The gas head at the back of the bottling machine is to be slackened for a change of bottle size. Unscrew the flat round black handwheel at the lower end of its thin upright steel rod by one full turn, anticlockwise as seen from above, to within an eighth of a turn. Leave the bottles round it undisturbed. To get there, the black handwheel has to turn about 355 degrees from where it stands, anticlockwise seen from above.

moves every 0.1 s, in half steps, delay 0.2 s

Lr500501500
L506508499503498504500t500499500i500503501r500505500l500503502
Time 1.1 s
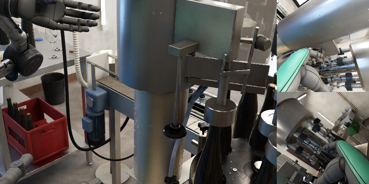C527 R475572334552495586585495448096t515488623i521606624m504606625r487607622l472604602e415660317 L465542436576490436437465431096t515512623i521394624m504394625r487393622l472396602e409599506

L516520498507494511500t500491502i500505501m500503500
L529536497512488518500t500498501i500502501r500502500l500502501
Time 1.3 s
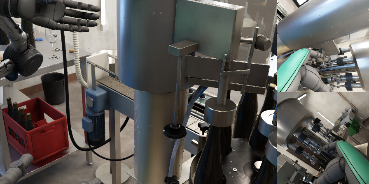C527 R475572334552495586585495448096t515488623i521606624m504606625r487607622l472604602e415660317 L466543436576491436438464431096t515512623i521395624m504394625r487395622l472396602e409599506

L541548495517484522500t500492502i500503501m500502500r500501500l500501501
L547556494519482527500t500501500i500501500m500503500
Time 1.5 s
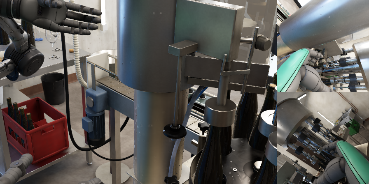C527 R475572334552495586585495448096t515488623i521606624m504606625r487607622l472604602e415660317 L470548436580501440444464425095t515507624i521398625m504396625r487397622l472399604e411598505

L547558492519482527500i500501500
L547558492519484527500e521476476
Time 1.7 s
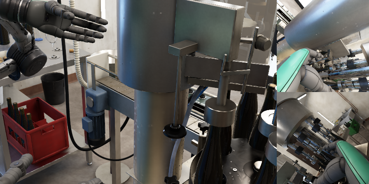C527 R475572334552495586585495448096t515488623i521606624m504606625r487607622l472604602e415660317 L474553435582510444451464421092t515505625i521399626m504397625r488398622l472399604e415597502

L549560492519484527500i500499500e512468481
L549560494517482526500e510464481
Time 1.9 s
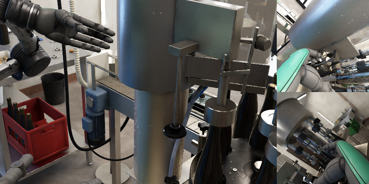C527 R475572334552495586585495448096t515488623i521606624m504606625r487607622l472604602e415660317 L479560434584522450459466415094t515508624i521399625m504399625r488398622l472399604e417595499

L549560494517482526500e515466476
L551560494519482527500e518464470
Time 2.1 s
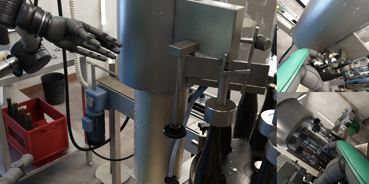C527 R475572334552495586585495448096t515488623i521606624m504606625r487607622l472604602e415660317 L485567434584533458468468411094t515508624i521398625m504399625r488398622l472399604e418591497

L551562492519482527500e518462466
L551564492519482527500e519462462
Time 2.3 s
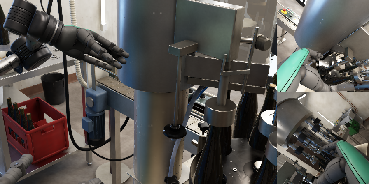C527 R475572334552495586585495448096t515488623i521606624m504606625r487607622l472604602e415660317 L491575434582547468479473406094t515508624i521399626m504399625r488398622l472399604e420587494

L551564492519484527500e522464456
L553562492519484527500e524464449
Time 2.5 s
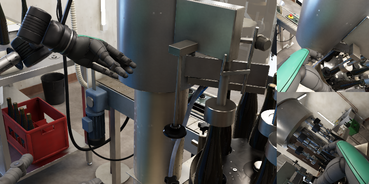C527 R475572334552495585585495448096t515488623i521606624m504606625r487607622l472604602e415660317 L495581433580554475486476404094t515508624i521399626m504399625r488398622l472399604e422583490

L553562494519484527500e525466443
L551564496519482527500e526470437
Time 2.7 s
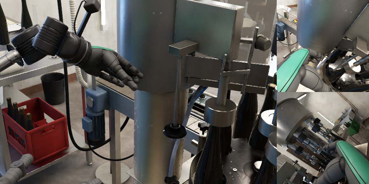C527 R475572334552495586585495448096t515488623i521606624m504606625r487607622l472604602e415660317 L501588433576563484494482402094t515508624i521399626m504399625r488398622l472399604e425579485

L551562496519482527500e527472429
L547554498515484524500e525480430
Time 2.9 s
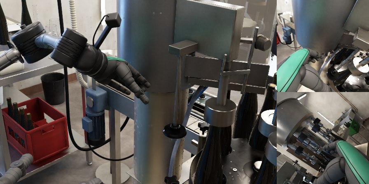C527 R475572334552495585585495448096t515488623i521606624m504606625r487607622l472604602e415660317 L506595433570572493502489401094t515508624i521399626m504399625r488398622l472399604e428576479

L536546498514488520500e520486438
L522530499509492511500e513494457
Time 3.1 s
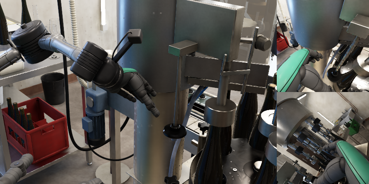C527 R475572334552495585585495448096t515488623i521606624m504606625r487607622l472604602e415660317 L511601433563578502509496401094t515508624i521399626m504399625r488398622l472399604e430574471

L508510499503498504500e504496482
hold
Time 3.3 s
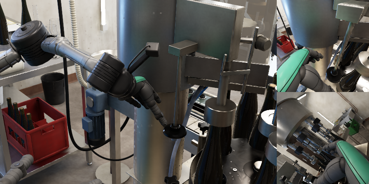C527 R475572334552495586585495448096t515488623i521606624m504606625r487607622l472604602e415660317 L514605433558581508513500401094t515508624i521399626m504399625r488398622l472399604e432573466

L498498502
hold
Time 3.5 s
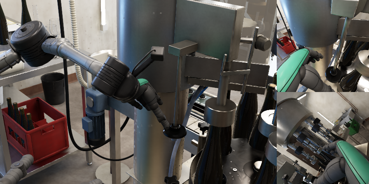C527 R475572334552495586585495448096t515488623i521606624m504606625r487607622l472604602e415660317 L514606433558581507512500401094t515508624i521399626m504399625r488398622l472399604e432573465

hold
L509512509500510500500t500497500i500502500m500503500r500503500
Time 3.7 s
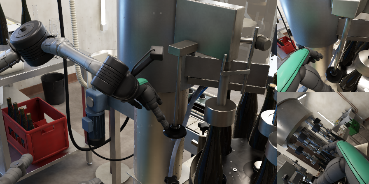C527 R475572334552495586585495448096t515488623i521606624m504606625r487607622l472604602e415660317 L514605433558581507512500401094t515508624i521399626m504399625r488398622l472399604e432573465

L518526520500522500500t500491500i500508500m500509500r500509500l500505502
L523534523500530500500t500488500i500511500m500512500r500512500l501507503
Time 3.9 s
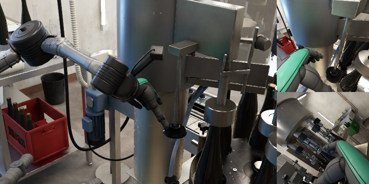C527 R475572334552495586585495448096t515488623i521606624m504606625r487607622l472604602e415660317 L515606434558581506509500400093t515507624i521399626m504399625r488399622l472399604e432573467

L526536517500534500500t500489500i500510499m500512500r500512500
L525538509500536500500t500489500i500509500m500512500r500512500l500506503
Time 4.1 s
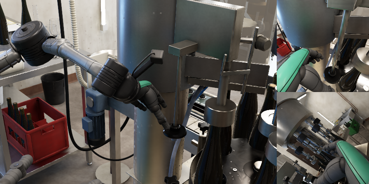C527 R475572334552495586585495448096t515488623i521606624m504606625r487607622l472604602e415660317 L518610436559581499499500400078t515500625i521407626m504406625r488406622l472403606e431575472

L524536501500534500500t500489500i500510500m500512500r500512500l500509502
L520528498500526498500t500489500i500512500m500512500r500512500l500514502
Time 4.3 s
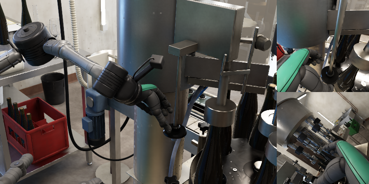C527 R475572335552495586585495448096t515488623i521606624m504606625r487607622l472604602e415660317 L520614437558581492486500401066t515494625i521412625m504413625r488413622l473406607e430577476

L514518500500518498500t500490500i500511500m500505500r500505500l500514501
L506510499500510500500t500497500i500499500m500501500l500506500
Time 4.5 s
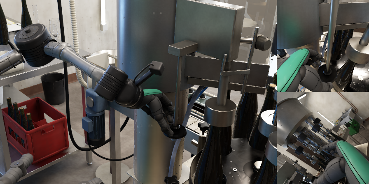C527 R475572334552495586585495448096t515488623i521606624m504606625r487607622l472604602e415660317 L523618436557581485474501403052t516487625i521421626m504419625r488422622l473417609e429579479

Lt499497500i500496500
Lt498497499
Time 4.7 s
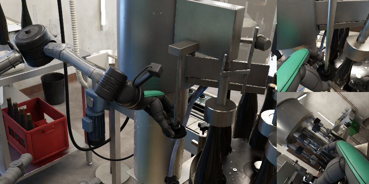C527 R474572335552495586585495448096t515488623i521606624m504606625r487607622l472604602e415660317 L523618436557581483471501404051t517487625i521422626m504418626r488422622l472421609e428580480

Lt497497499m501503499
hold
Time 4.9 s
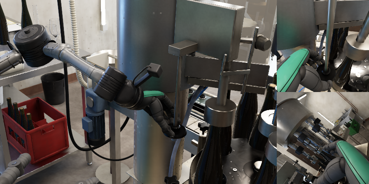C527 R475572334552495586585495448096t515488623i521606624m504606625r487607622l472604602e415660317 L523618436556581483471500404053t517487625i521419626m504418626r488422622l473421609e428580480

L504506499500500500500
hold
L504506499500498500500
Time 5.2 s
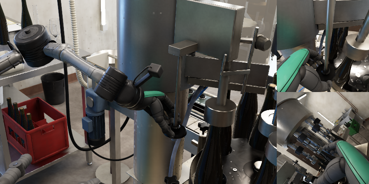C527 R475572334552495586585495448096t515488623i521606624m504606625r487607622l472604602e415660317 L523618436556581483471500404053t516487624i521419626m504418625r488422622l473421609e428580480

L504506499500484500500
L504506497500472502500
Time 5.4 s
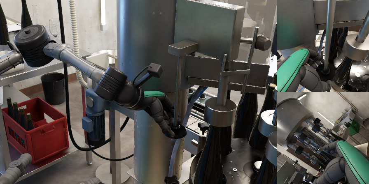C527 R475572334552495586585495448096t515488623i521606624m504606625r487607622l472604602e415660317 L523618436557581483471500404053t516487624i521419626m504418625r488422622l473421609e428580480

L505506495502466502500
L505508495502464500500
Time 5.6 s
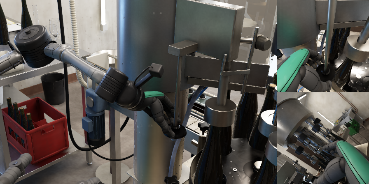C527 R475572334552495586585495448096t515488623i521606624m504606625r487607622l472604602e415660317 L523618436558581488480499402054t515487624i521419626m504418625r488422622l473421609e430579477

L504508497502462500500
L504508499502462500500
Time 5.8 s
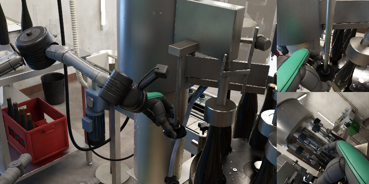C527 R475572334552495586585495448096t515488623i521606624m504606625r487607622l472604602e415660317 L523618436559581497496500400054t515487624i521419626m504417625r488422622l473421609e433579472

L504506497500462500500
L504506499500462502500
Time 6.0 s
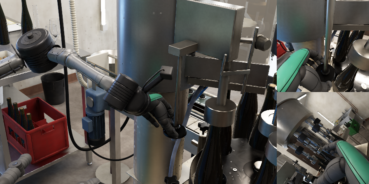C527 R475572334552495586585495448096t515488623i521606624m504606625r487607622l472604602e415660317 L523618436559581503505500400054t515487624i521419626m504417625r488422622l473421609e435580466

L504508499502462502500
L504508499502464500500t501496501m500504500
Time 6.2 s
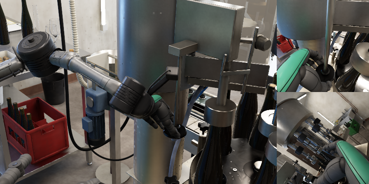C527 R475572334552495585585495448096t515488623i521606624m504606625r487607622l472604602e415660317 L523618436558581510518499402054t514488624i521419626m504417625r488422622l473421609e437580461

L504508499502464500500
L504506499500462500500
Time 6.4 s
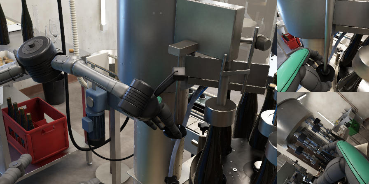C527 R475572334552495585585495448096t515488623i521606624m504606625r487607622l472604602e415660317 L523618436556581518531500405055t514488624i521419626m504417625r488422622l473421609e439582455

L504506499500462500500t501493500i500501500
L504506500502466500500
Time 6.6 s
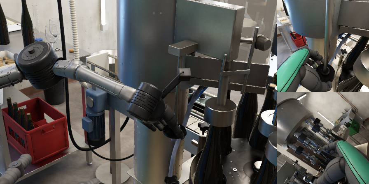C527 R475572334552495586585495448096t515488623i521606624m504606625r487607622l472604602e415660317 L523618435553581525543500410056t515489625i521419626m504418625r488422622l473421609e440584447

L502506500502478502500t501489499i500504500m500506500r500502500l500502500
L502506502500490500500t502488499
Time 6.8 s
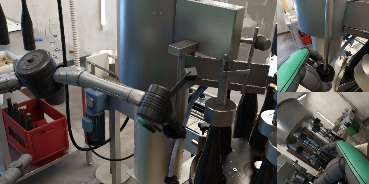C527 R475572334552495585585495448096t515488623i521606624m504606625r487607622l472604602e415660317 L524618435550581531553500415056t515489625i521419626m504417625r488422622l473421609e441587439

Lt501486498i500505499m500508499r500502500
hold
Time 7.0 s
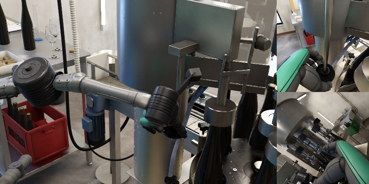C527 R475572334552495586585495448096t515488623i521606624m504606625r487607622l472604602e415660317 L524618435549581533556500417055t515488625i521419626m504417626r488423622l473422609e441588436

Lt501489499m500506499
Lt500496500i500499500m500502500
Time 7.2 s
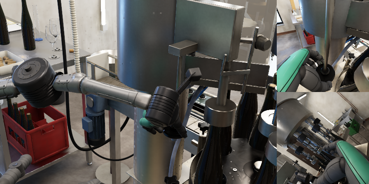C527 R475572334552495586585495448096t515488623i521606624m504606625r487607622l472604602e415660317 L524618435549581533556500417053t515488624i522422625m504418625r488424622l473422609e441588436

L500506504500502502500t500501500i500497501m500499500r500499500l500499500
L500506504500504502500t500501500i500496501m500498500r500498500l500498500
L501506506498508500500t500502500i500495501m500498500r500497500l500497500
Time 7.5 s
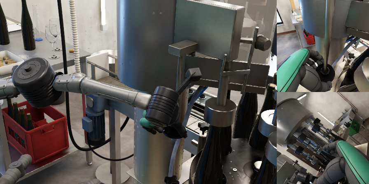C527 R475572334552495586585495448096t515488623i521606624m504606625r487607622l472604602e415660317 L524618435549581533556500417055t515489624i522422625m504417625r488424622l473422609e441587437

L501504504498520500500t500502500i500495500m500497500r500496500l500497500
L498500504500530500500t500505500i499493500m500494500r500492500l500493500
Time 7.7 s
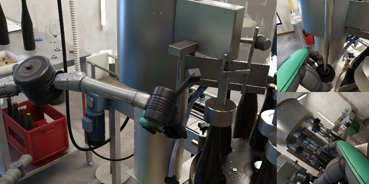C527 R475572334552495586585495448096t515488623i521606624m504606625r487607622l472604602e415660317 L524619436550581532553500415059t515491624i522418626m504416625r488422622l472421609e441587440

L496498503500536500500t500507500i499492500m500494500r500487500l500488499
L496498503500538500500t500505500
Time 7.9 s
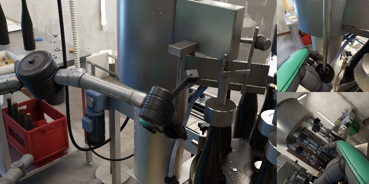C527 R475572334552495586585495448096t515488623i521606624m504606625r487607622l472604602e415660317 L524619436554581524541500409066t515494624i521413626m504412625r488417622l472416609e440584447

L498498504500540500500
L498498502500540500500
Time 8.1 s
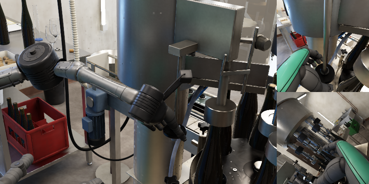C527 R475572334552495586585495448096t515488623i521606624m504606625r487607622l472604602e415660317 L524619436556581518531500405072t515497624i521410626m504410625r488410622l472409608e439582455

L500498504500538500500
L500498504500538500500
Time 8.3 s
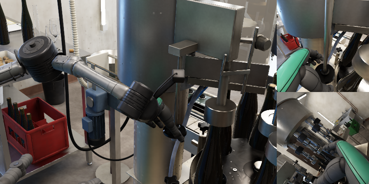C527 R475572334552495586585495448096t515488623i521606624m504606625r487607622l472604602e415660317 L524619436558581510516500401073t515497624i521409626m504409625r488409622l472408608e437580462

L500500504500538502500
L500500504500538502500i500501500
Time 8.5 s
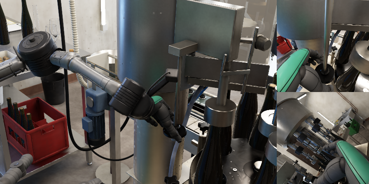C527 R475572334552495586585495448096t515488623i521606624m504606625r487607622l472604602e415660317 L524619436559581502502501400073t515497624i521409626m504409625r488409622l472408608e434580468

L500498504500538500500
L500498504500536500500
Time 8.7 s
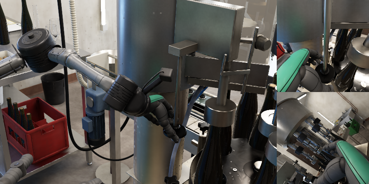C527 R475572334552495586585495448096t515488623i521606624m504606625r487607622l472604602e415660317 L524619436558581493488501401073t515497624i521409626m504409625r488409622l472408608e432580473

L500500502500522500500
hold
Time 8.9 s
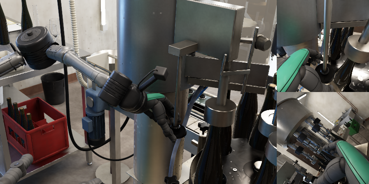C527 R475572334552495586585495448096t515488623i521606624m504606625r487607622l472604602e415660317 L524619436557581486475501403073t515497624i521410626m504409625r488409622l472408608e430580478

L500500500498502500500
hold
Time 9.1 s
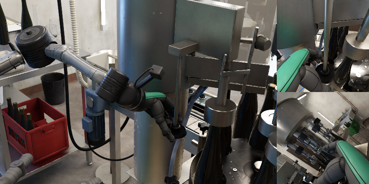C527 R475572335552495586585495448096t515488623i521606624m504606625r487607622l472604602e415660317 L524619436556581484471501404073t515497624i521410626m504409625r488409622l472408608e429580480

L500500500500500500500
Lt500496500m500503500r500503500l500502501
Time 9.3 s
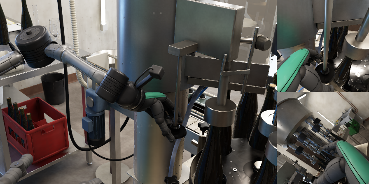C527 R475572334552495586585495448096t515488623i521606624m504606625r487607622l472604602e415660317 L524619436556581483471500404073t515497624i521410626m504409625r488409622l472408608e429580480

Lt500491500i500506500m500508500r500508500l500508501
Lt500487500i500510500m500512500r500512500l500512501
Lt500488500i500510500m500512500r500512500l500512500
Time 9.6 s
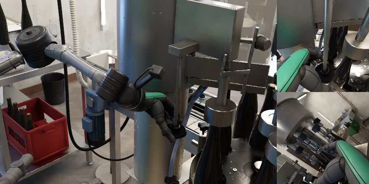C527 R475572334552495586585495448096t515488623i521606624m504606625r487607622l472604602e415660317 L524619436556581483471500404068t515494624i521411626m504412625r488411622l472411609e429580480

Lt500501500i500510500m500503500r500506500l500504500
Lt500494500i500501500
